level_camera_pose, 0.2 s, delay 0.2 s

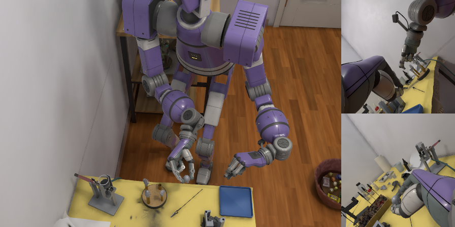R 51 1038 591, 34 39 -86, -93 0 -37, 9, tips 16 30 124, 16 63 126, 6 45 63, -10 43 55. L 204 1087 628, -64 64 -42, 66 74 12, 0, tips 14 -38 123, 18 -49 125, 6 -44 68, -10 -41 60. Base. Camera 1827, 0 76 65, 100 0 0
R513760398534539414407500463009t500500500i500500500m500500500r500500500 L551772407436564458566574512000t500500500i500500500m500500500r500500500 B500500500

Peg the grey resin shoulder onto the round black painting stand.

R513760398533539414407500464000t500510497i501489497 Lt500497499i500499500 B485497411
